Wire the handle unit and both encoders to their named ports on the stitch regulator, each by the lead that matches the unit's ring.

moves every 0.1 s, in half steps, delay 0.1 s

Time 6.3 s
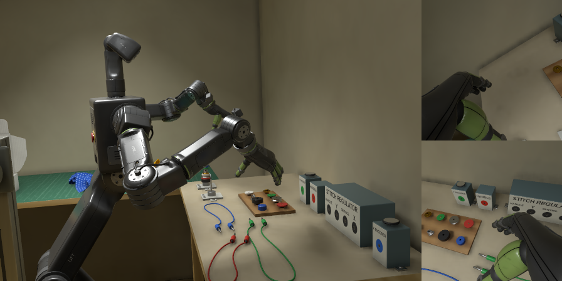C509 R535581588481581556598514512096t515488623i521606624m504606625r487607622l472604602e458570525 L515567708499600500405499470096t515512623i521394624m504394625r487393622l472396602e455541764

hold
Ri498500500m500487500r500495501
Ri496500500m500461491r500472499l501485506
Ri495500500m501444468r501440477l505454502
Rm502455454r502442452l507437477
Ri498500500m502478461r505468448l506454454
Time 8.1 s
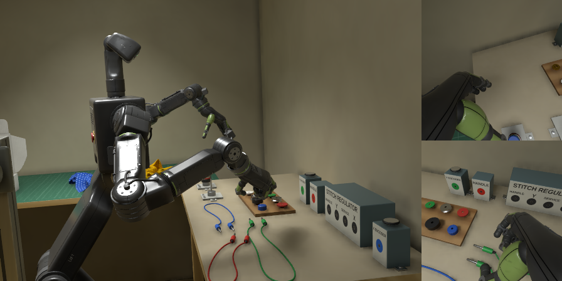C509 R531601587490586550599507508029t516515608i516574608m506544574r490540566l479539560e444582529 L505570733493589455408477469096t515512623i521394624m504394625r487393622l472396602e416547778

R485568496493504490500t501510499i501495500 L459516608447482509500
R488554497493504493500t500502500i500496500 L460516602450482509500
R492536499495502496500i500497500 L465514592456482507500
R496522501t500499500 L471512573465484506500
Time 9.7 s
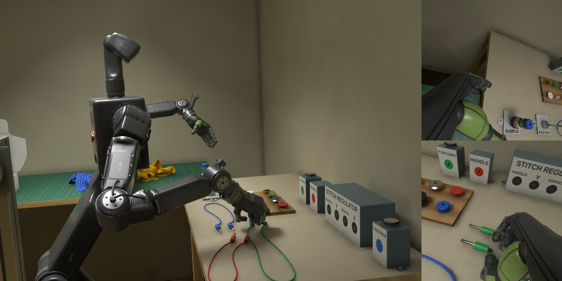C509 R528617586497589545600500505013t517528606i518567607m506544574r491540566l479539559e436587533 L493574765502551414417453471096t515512623i521394624m504394625r487393622l472396602e398544778

hold
R500500503t501501500i500499500
R499500506t501510497i501491497m500500498r499501498l500500499
R499500508t500503500i500498500m500500499r499500500l500499500
R497502510t501512495i502490495m500500498r500500499l500500499
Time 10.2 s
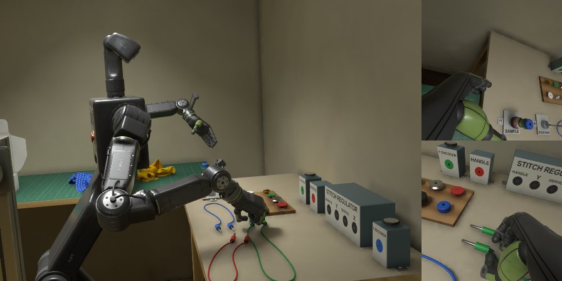C509 R528618587498589545600500505004t518533605i518562606m506543573r490540565l479539559e436587533 L493574765502551414417453471096t515512623i521394624m504394625r487393622l472396602e398544778

R497502510t500497501i500499501m500500501r500500501l500500501
R499500508500498500500t501506497i502492497m500500499r500501499l500500499
R499502508t500494503i499505503m500500502r500500501l500500501
R499504508m500500501
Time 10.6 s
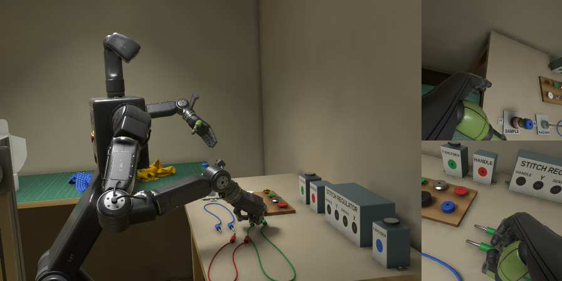C509 R528618589497589545600500506000t518537604i520557605m506543573r490540565l479539559e437588534 L493574765502551414417453471096t515512623i521394624m504394625r487393622l472396602e398544778

R499504506t499494503i498506503
R500506503
R500510500
R499510498
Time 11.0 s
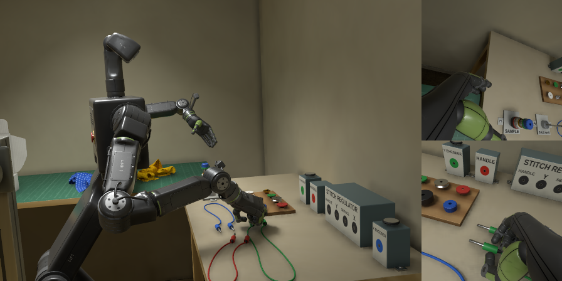C509 R528620590497589545600500506007t518531607i518563608m506543574r490540566l478539560e437588534 L493574765502551414417453471096t515512623i521394624m504394625r487393622l472396602e398544778

R499510498e496508508
R499510498
R500510500
R500510500
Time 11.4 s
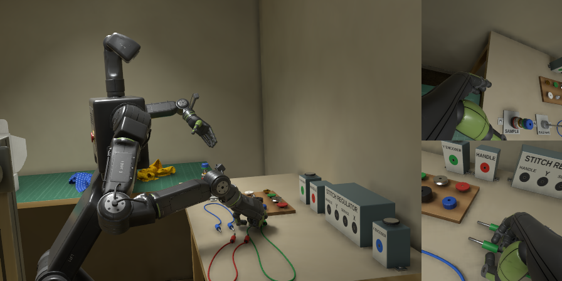C509 R528622590497589545600500506007t517531607i518563608m506543574r490540566l478539560e436590536 L493574765502551414417453471096t515512623i521394624m504394625r487393622l472396602e398544778

R502508499
R500508497
R499498498
hold
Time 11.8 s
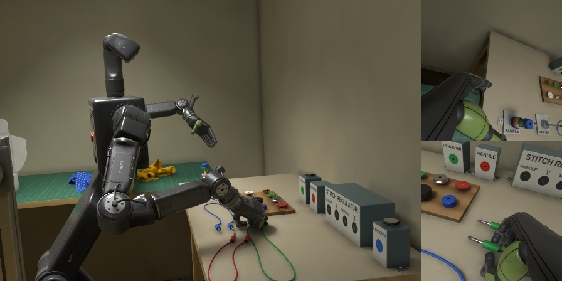C509 R528623590497589545600500506007t518531606i518563608m506543574r490540566l478539560e436590536 L493574765502551414417453471096t515512623i521394624m504394625r487393622l472396602e398544778

hold
hold
hold
hold
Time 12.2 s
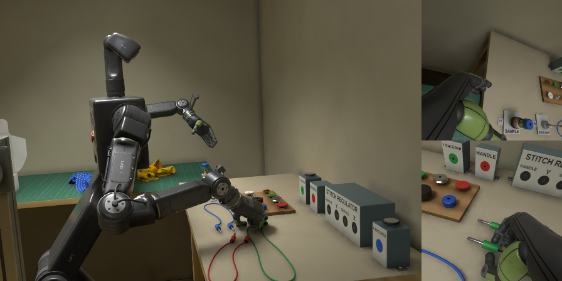C509 R528623590497589545600500506008t517531607i518563608m506543574r490540566l478539560e436590536 L493574765502551414417453471096t515512623i521394624m504394625r487393622l472396602e398544778

R502502499
hold
R499502498
hold
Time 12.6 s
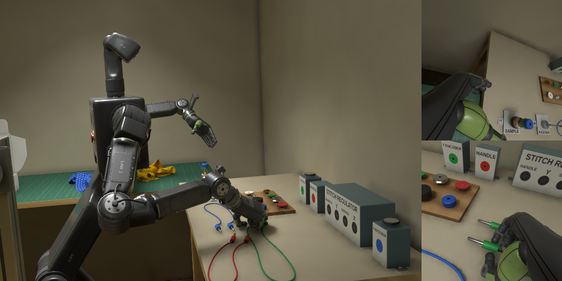C509 R528623590497589545600500506008t518531606i518563608m506543574r490540566l478539560e436590536 L493574765502551414417453471096t515512623i521394624m504394625r487393622l472396602e398544778

hold
Rt500505500i501495500
hold
Ri501495500
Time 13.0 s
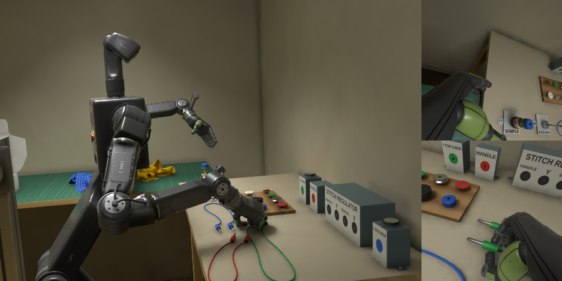C509 R528623590497589545600500506003t518534606i518560608m506543574r490540566l478539560e436590536 L493574765502551414417453471096t515512623i521394624m504394625r487393622l472396602e398544778

Rt500502498i501496498
Rt501513492i502486491m500500498r500500498l501500498
Rt503523485i505478484m500500497r500500497l501500497
Rt502521487i501481487m500500497r500500497
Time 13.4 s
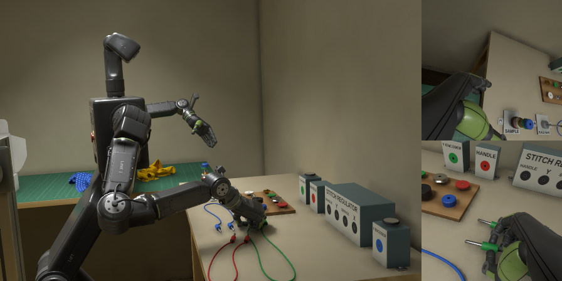C509 R528623590497589545600500506000t517535606i524557607m506543572r490540564l479539558e436590536 L493574765502551414417453471096t515512623i521394624m504394625r487393622l472396602e398544778

Rt503522486i499481487m500500497r500500497l501500497
Rm500500497r500500497
Ri504480487m500500497r500500497l500500498
Rt504524484i505478484m500500497r500500497l500500498
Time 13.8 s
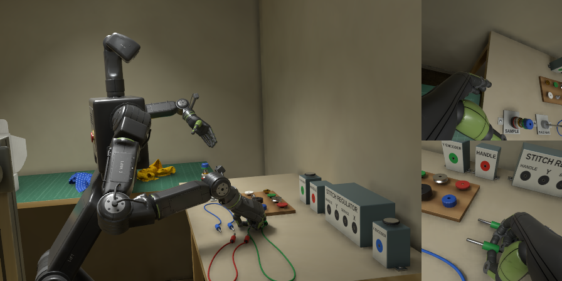C509 R528623590497589545600500506000t517536605i519558607m506543569r490540561l479539555e436590536 L493574765502551414417453471096t515512623i521394624m504394625r487393622l472396602e398544778

Rt505526481i506476481m500500497l500500498
Rm500500497r500501497l500501498
R500498500m500500497l500501498
R500490500m500501498
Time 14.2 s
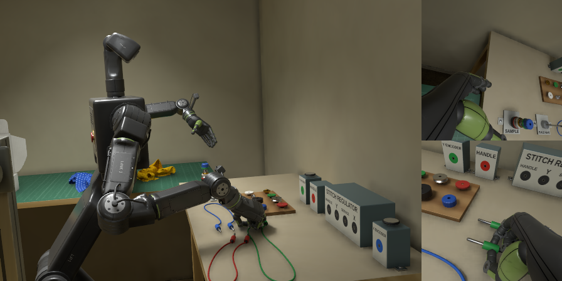C509 R528623590497589545600500506000t517536605i519558607m506544565r490540557l479540552e436590536 L493574765502551414417453471096t515512623i521394624m504394625r487393622l472396602e398544778

R500480500t504524483i505476483m500501498r499501499l500501499
R502462503500504500500t504521486i505479486m500501498r499501498l500501499
R505448511498510501500t503517489i504483489m500501497l500501498
R513442525498520504500t502513492i502486492r500501498
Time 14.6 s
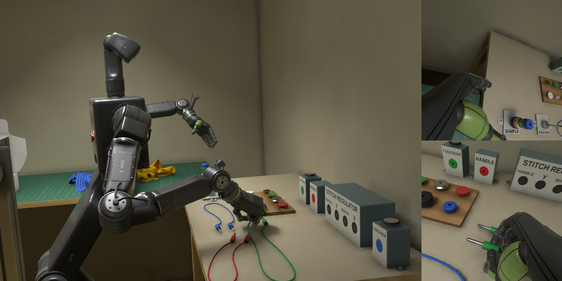C509 R528616591498589545600501502000t517536606i518558607m506545562r490541556l478541551e439589535 L493574765502551414417453471096t515512623i521394624m504394625r487393622l472396602e398544778

R520440538497532507500m500501500r500502499l500501499e562520517
R527448555496546508500t503516490i503484490m500500501e588532537
R535462566497556510500t504519488i501482488e612540563
R538476566499558508500t505522485i502480485r500501501l500500501e614540583
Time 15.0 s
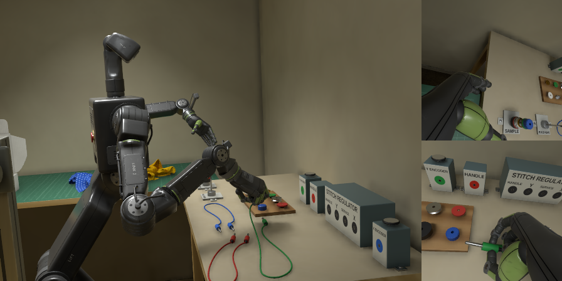C509 R534605602507591542595506470001t517535606i519557607m506545562r490543555l478542550e457595543 L493574765502551414417453471096t515512623i521394624m504394625r487393622l472396602e398544778

R533490563500554510500t505524483i505478483m500500501r500500501e606532589
R530494562500552510500t505526481i506476481e609494562
R527496552500546507500l501500500e602464532
R522500538502538506500e582460525
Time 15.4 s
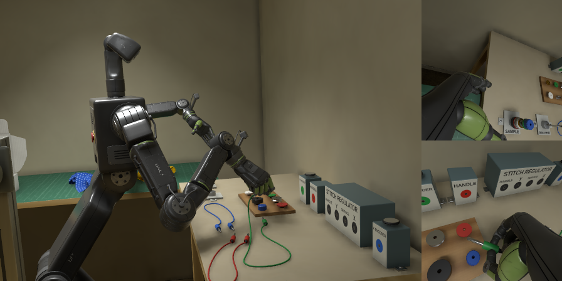C509 R542604616517592537576511436001t517536605i519557607m506545562r490543556l478542551e480595557 L493574765502551414417453471096t515512623i521394624m504394625r487393622l472396602e398544778

R517504534503532508500e565472532
R518500536502530506500e559476541
R519500540504532505500t503523485i505478484m500500499r500501499e574444528
R522502548505538506500t503519488i504481487m500501498r500501498l500501498e594404518
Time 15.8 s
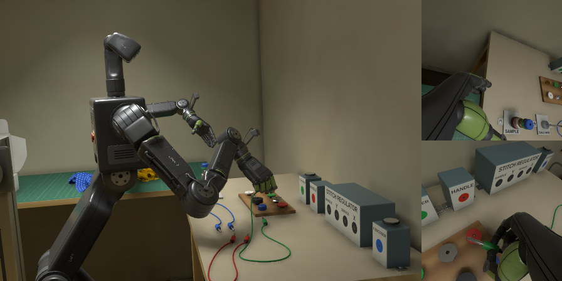C509 R546605625522592533558516420000t517536605i519558607m506545562r490543556l478542551e495587564 L493574765502551414417453471096t515512623i521394624m504394625r487393622l472396602e398544778

R528502549506546508500t502515491i503485490e594394538
R532502551506550508500t503517490i504483489l500500499e577410563
R533508555507552507500t503520487i504481486m500499501r500500501l500499501e556442581
R535518556507550507500t504523484i505479484e537468589
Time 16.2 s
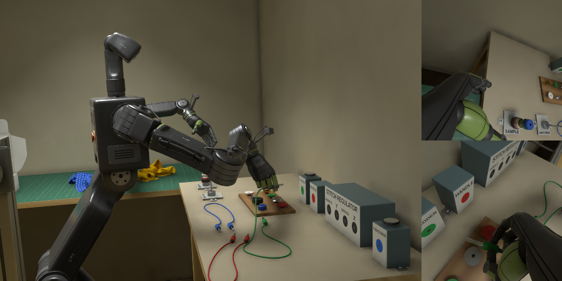C509 R554607637528592527524521405001t517536606i519557607m506546561r490544554l478543549e512568577 L493574765502551414417453471096t515512623i521394624m504394625r487393622l472396602e398544778

R530526545506540505500t504525482i506477482e523480572
R521532526504524502500t504526481i506476481m500500501l501500501e513484545
R514530509503510500500e505492521
R508520501e502494506
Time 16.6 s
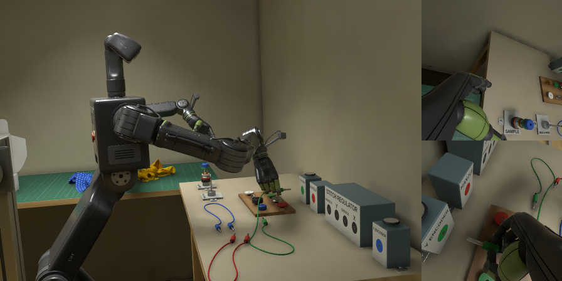C509 R559614644531592524503524403001t517536605i519558607m506545562r490544555l478542550e515565588 L493574765502551414417453471096t515512623i521394624m504394625r487393622l472396602e398544778

R502510499t504524483i506477482
Rt503520487i504480486m500500499r499500499l500500499
Rt503516490i504483489m500501498r499501498
Rt502512493i503487492
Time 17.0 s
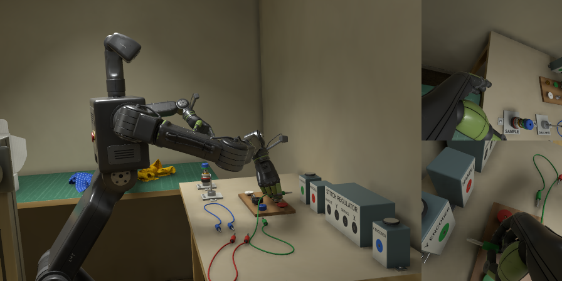C509 R560615644531592524503524403001t517536606i519557607m506546561r490544555l478542550e516564588 L493574765502551414417453471096t515512623i521394624m504394625r487393622l472396602e398544778

Ri502488493m500500499r501500500
Rm500499501r500500501l500500501
hold
hold
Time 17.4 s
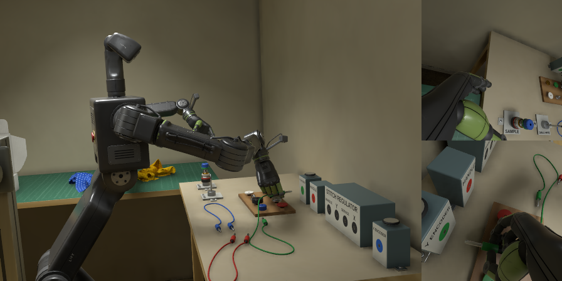C509 R560615644531592524503524403001t516535606i522557607m506545561r490544555l477542550e516564588 L493574765502551414417453471096t515512623i521394624m504394625r487393622l472396602e398544778

R498498497
hold
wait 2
R500498497500502500500
R505498496500504500500e504492509
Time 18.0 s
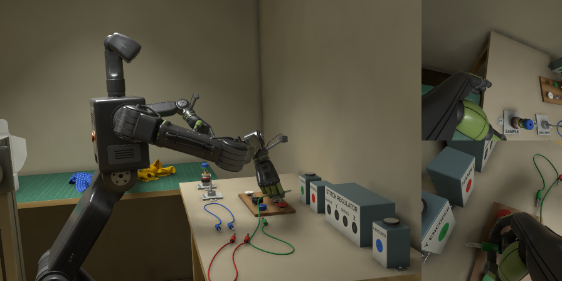C509 R560615644531592524503524403001t516535606i522557607m506545562r490544555l477542550e516564588 L493574765502551414417453471096t515512623i521394624m504394625r487393622l472396602e398544778

R509496499500504503500e507484513
R510494500498506504500e506484515
R507496500498506504500e507484517
R509496499500506503500
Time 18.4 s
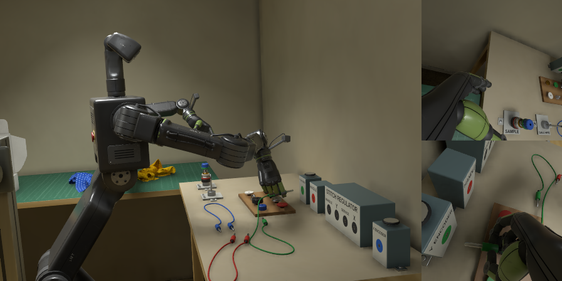C509 R562615644529593522498523403001t516535606i522557607m506545562r490544555l477542550e517561590 L493574765502551414417453471096t515512623i521394624m504394625r487393622l472396602e398544778

R509496499500506503500t504513493m500500501r500499500e506484515
R509496499500506503500e506484518
R509496499500506503500e504484516
R509496499498506504500e504484519
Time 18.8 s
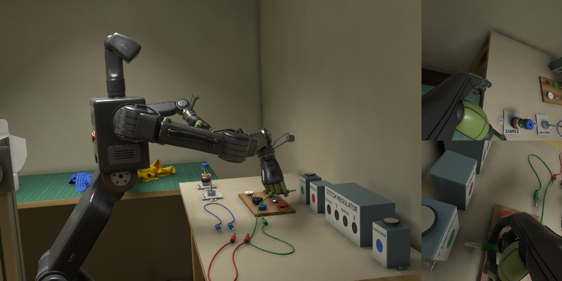C509 R564615644528594520493522403001t517535606i522557607m506545562r490543556l477542550e518558593 L493574765502551414417453471096t515512623i521394624m504394625r487393622l472396602e398544778

R510496500498506504500e503484518
R507496500500506503500e504488519
R509496499500506503500e502490516
R509496499500506503500
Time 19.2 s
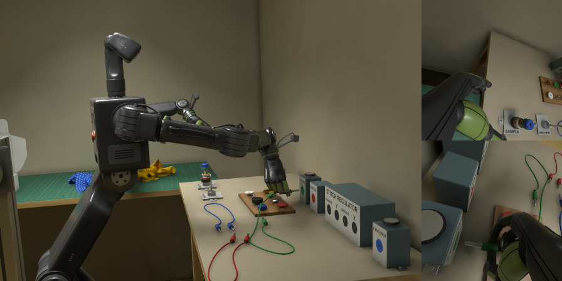C509 R566614644527595517488521403001t517535606i522557607m506545563r490543556l477542550e519555597 L493574765502551414417453471096t515512623i521394624m504394625r487393622l472396602e398544778

R509496499500504503500
R509496499
R507498500
R507498500500500500500t505513493l501500500
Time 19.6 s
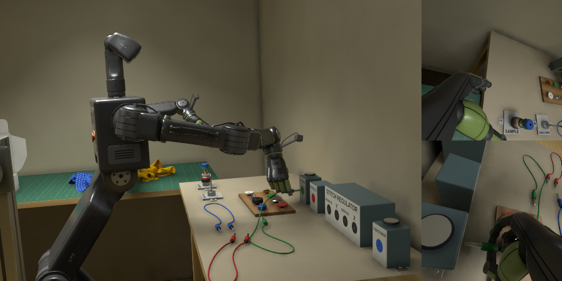C509 R568614645525595516485520403001t517535606i522557607m506545563r490543556l477542550e519554599 L493574765502551414417453471096t515512623i521394624m504394625r487393622l472396602e398544778

R509498499
R509498499
R508498497t505514492i499487492
Rt505518490i500484490
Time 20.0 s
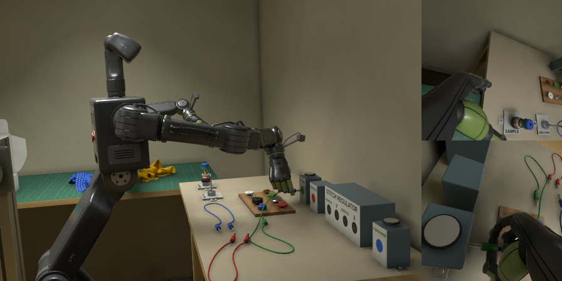C509 R570614645525595516486520403001t517535606i522557607m506545563r490543556l478542550e519554601 L493574765502551414417453471096t515512623i521394624m504394625r487393622l472396602e398544778

Rt505521487i501482488
R498498494t506523484i504481486
Rt507526482i505479485
Rt507528479i505477482
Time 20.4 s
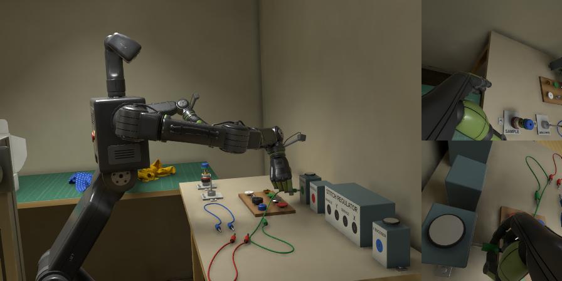C509 R571614646525595516486520403001t517535606i519557607m506545563r490543556l478542550e519554601 L493574765502551414417453471096t515512623i521394624m504394625r487393622l472396602e398544778

R503498493
R508498494
R509498496
R511498495
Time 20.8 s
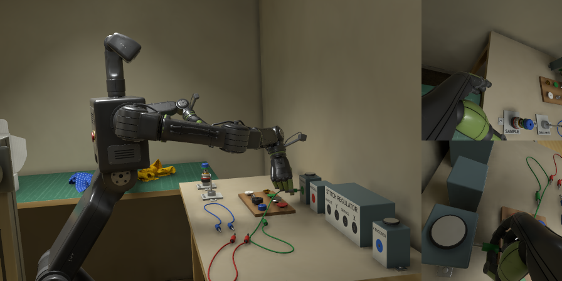C509 R572614646525595516486520403001t516535606i519557607m506545563r490543556l478542550e519553602 L493574765502551414417453471096t515512623i521394624m504394625r487393622l472396602e398544778

R513498493
R515498494
R516496496
R514496495
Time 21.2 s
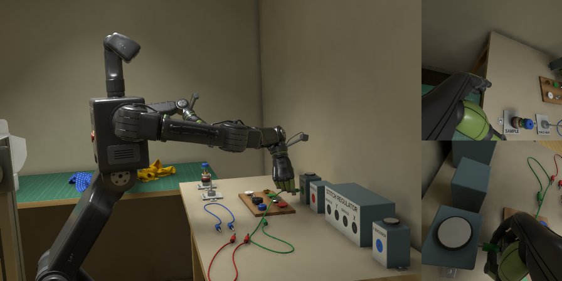C509 R573614646525595516486520403001t516535606i519557607m506545563r490543556l478542550e519553604 L493574765502551414417453471096t515512623i521394624m504394625r487393622l472396602e398544778

R515496494
R518496494
R519496496
R522496496
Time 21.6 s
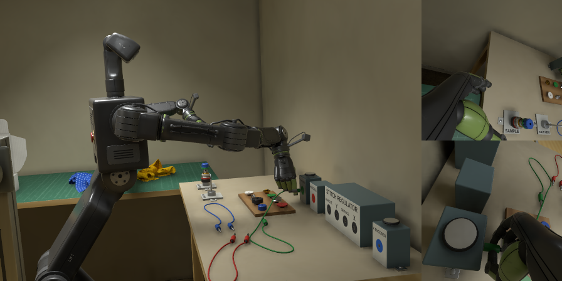C509 R575614646525596516486520403000t515536606i519557607m506545563r490543556l478542550e518553607 L493574765502551414417453471096t515512623i521394624m504394625r487393622l472396602e398544778

R519496496
R516494496
R509494496
R504496495t507526481i506476481
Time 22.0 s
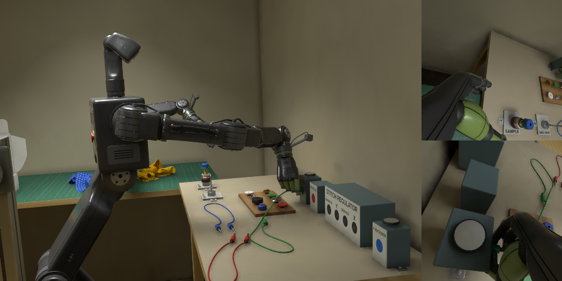C509 R577614646525596516486520403000t515536606i519557607m506545563r490543556l478542550e518553608 L493574765502551414417453471096t515512623i521394624m504394625r487393622l472396602e398544778

hold
R504496495
hold
hold
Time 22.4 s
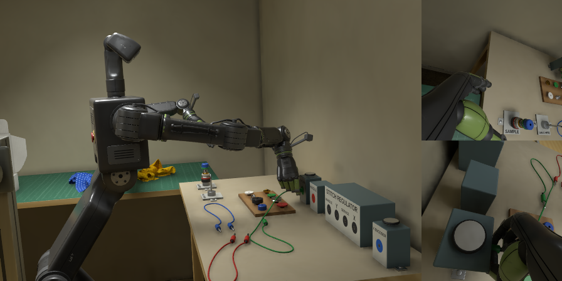C509 R577614646525595516486520403000t514536606i518557607m506545563r490543556l478542550e518553608 L493574765502551414417453471096t515512623i521394624m504394625r487393622l472396602e398544778

R496496495
R492496496
R492496496
hold
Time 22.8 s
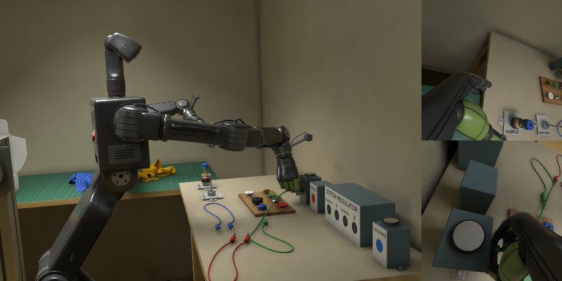C509 R577614646525595516486520403000t514536606i519557607m506545563r490543556l478542550e518553606 L494574765502551414417453471096t515512623i521394624m504394625r487393622l472396602e398544778

hold
R495498496t504515492i503486492
R498498497t499500500i500499500
Rt500498500i500502500
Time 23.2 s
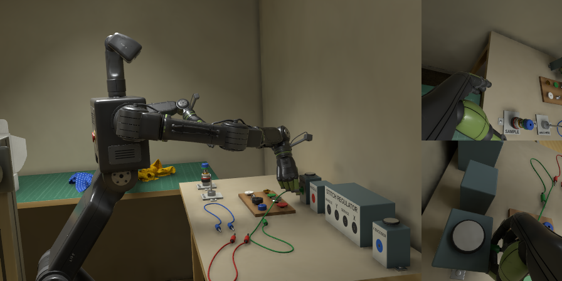C509 R577614646525595516486520403001t514535606i518557608m506545563r490543556l478542550e518553607 L493574765502551414417453471096t515512623i521394624m504394625r487393622l472396602e398544778

Rt500496499i500504499
Rt501492500i499508499m500499503r500499502l500499501
R496496498t502492500i499509500m500499506r500497504l501497503
R493486497t503496500i499505500r500498506l500498503
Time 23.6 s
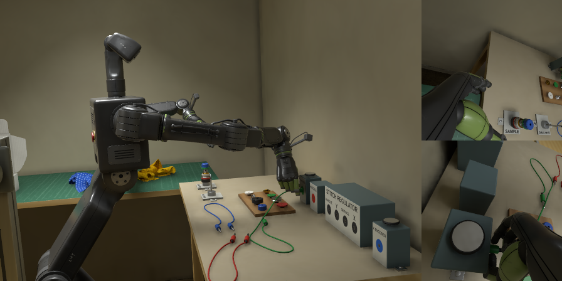C509 R576614646525595516485520403013t515527606i518566607m506544566r490542557l478541552e518553607 L493574765502551414417453471096t515512623i521394624m504394625r487393622l472396602e398544778

R486472495t502500500i500501500m500500506r500499504l501499506
R476454488500494500500m500500505l501499505
R468442479499486498500m500499505r500500502l501500502
R459448460496472495500r500500502l500500502e509450420
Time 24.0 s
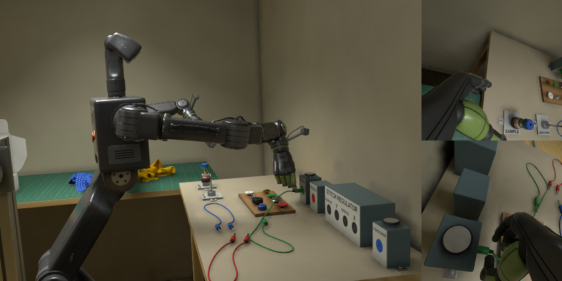C509 R572605644525595517491520402013t517527606i518567607m506544573r490540562l479539557e520549598 L493574765502551414417453471096t515512623i521394624m504394625r487393622l472396602e398544778

R452460441495456494500r500500502l500500502e501442391
R451480422495442494500r500500502
R450496413494432492500r500500502
R447506405495424489500r500500502
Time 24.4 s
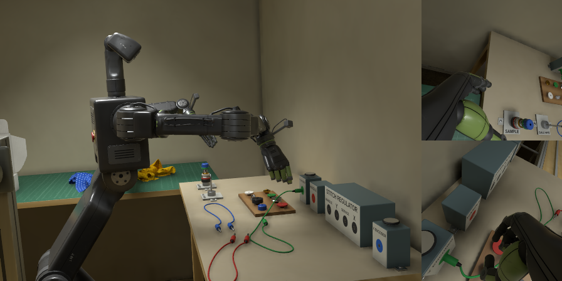C509 R562600628523595523532515407013t517527606i518567607m506543574r490540565l478539559e517540570 L493574765502551414417453471096t515512623i521394624m504394625r487393622l472396602e398544778

R445508399498418487500
R444506398499416486500
R444506398502416486500
R447508403505420486500
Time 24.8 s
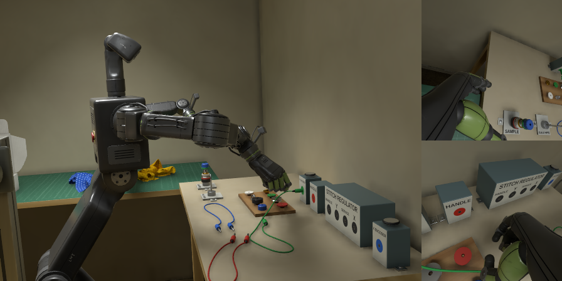C509 R550602607514592535583508444013t517527606i518567607m506543574r490540566l478539559e493539535 L493574765502551414417453471096t515512623i521394624m504394625r487393622l472396602e398544778

R451508412506428488500
R458510422506434491500
R465524431507444493500
R475536444507454493500
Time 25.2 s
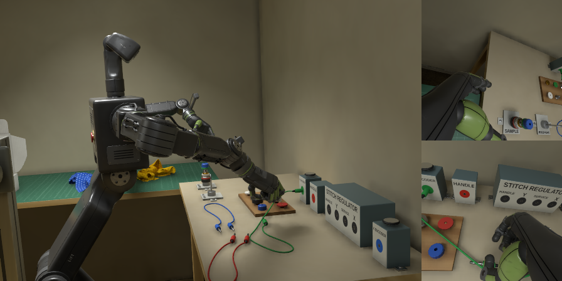C509 R540605590501590544600503491013t517527606i518567607m506543574r490540566l478539559e464538519 L493574764502551414417453471096t515512623i521394624m504394625r487393622l472396602e398544778

R486546463505470494500
R494548482502486496500
R496540495
R497526500
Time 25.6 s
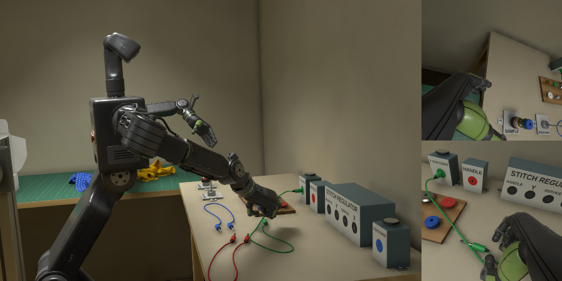C509 R538615585497589546600501506013t517527606i518567607m506543574r490540566l478539559e462538518 L493574764502551414417453471096t515512623i521394624m504394625r487393622l472396602e398544778

R498512501
hold
hold
R505502504t500504500i500496500
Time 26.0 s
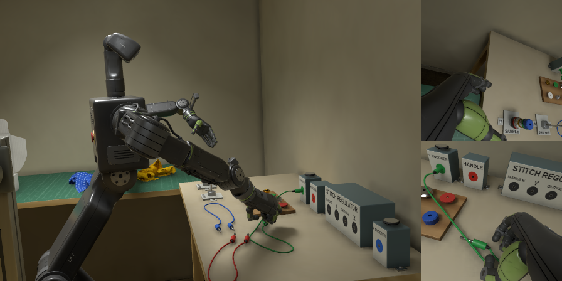C509 R537617585497589546600501506013t517527606i518567607m506543574r490540566l478539559e463538518 L493574765502551414417453471096t515512623i521394624m504394625r487393622l472396602e398544778

R510506507t501507498i501494498m500500499r500500499
R513510511499500498500t500503500i500497500m500501500r500500501
R511514512t501507497i501493497m500500499r500500499l501500499
R506514505t500499501i500501501m500500501r500500501l501500500
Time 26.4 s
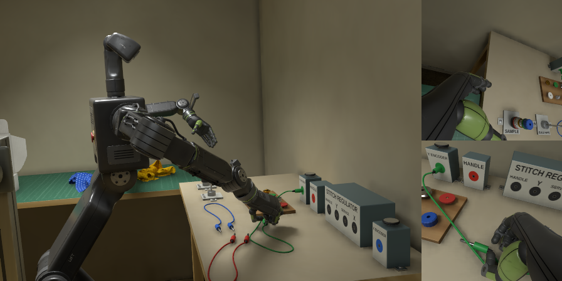C509 R540619588497589545600500505004t517533605i518561606m507543573r490540566l479539559e467539520 L493574765502551414417453471096t515512623i521394624m504394625r487393622l472396602e398544778

R500514500t501504498i501494498m500500499r500500499l500500499
R497514502t500496502i499504502m500500501r500500501l500500501
R497512507
R498508511i499504502
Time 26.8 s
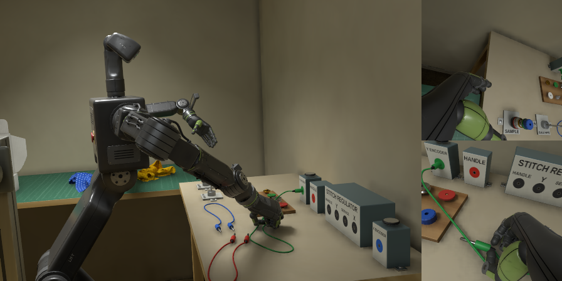C509 R540623588498589545600500506005t518532606i518562607m507543574r490540566l479539559e470540521 L493574764502551414417453471096t515512623i521394624m504394625r487393622l472396602e398544778

R497506512500502500500
R496502508
hold
R497502502
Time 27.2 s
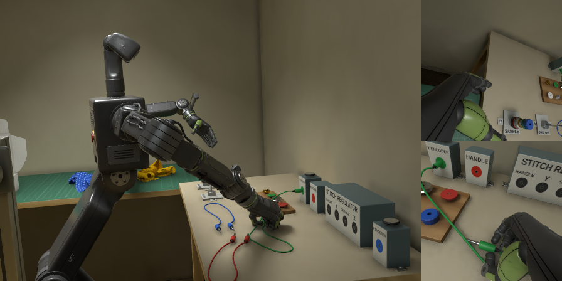C509 R540623590498589545600500505007t518531606i518563608m507543574r490540566l479539560e471541521 L493574765502551414417453471096t515512623i521394624m504394625r487393622l472396602e398544778

hold
hold
Rt500504501i501496500
Ri501495500
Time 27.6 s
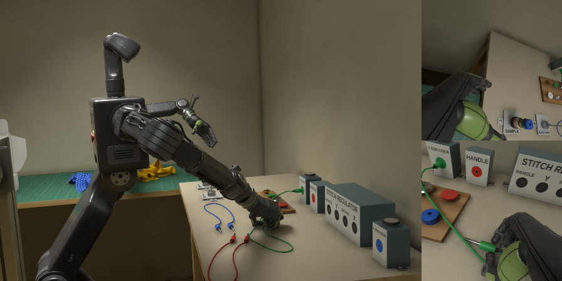C509 R540623590498589545600500505006t518532606i518562608m507543574r490540566l479539560e471541521 L493574764502551414417453471096t515512623i521394624m504394625r487393622l472396602e398544778

hold
Rt500502499i500497499r500500499
Rt501513493i502486492m500500498r500500497l500500498
Rt503523485i505478484m500500497
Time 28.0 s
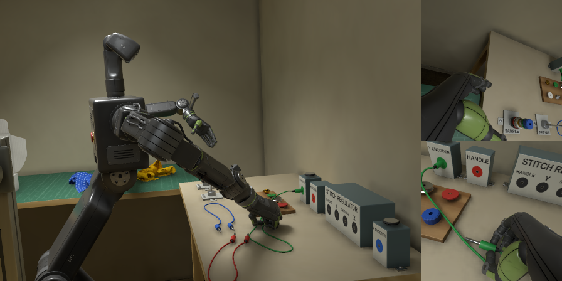C509 R540623590498589545600500505001t518535606i518558607m507543574r490540565l479539559e471541521 L493574765502551414417453471096t515512623i521394624m504394625r487393622l472396602e398544778

Rt504527481i506475480m500500497r500500497l501500497
Rm500500497r500500497
Ri506475481m500500497r500500497l501501497
Rt504527481m500500497r500500497
